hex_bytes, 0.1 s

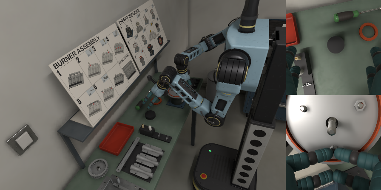R 170 788 1026, 7 100 4, -51 0 86, 0, tips 19 -8 109, 19 9 109, -19 6 108, -19 -6 108. L -29 691 835, -38 87 33, 65 0 76, 112, tips 19 66 131, 19 -66 131, -19 -66 131, -19 66 132. Base. Camera 876, -8 62 78, 99 13 0

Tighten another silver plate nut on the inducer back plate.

80A7CF8038347FFAABFEF8008008008007F27F08007ED7F8800800800800800800800800800000800800800800800800800800800800800800800800800
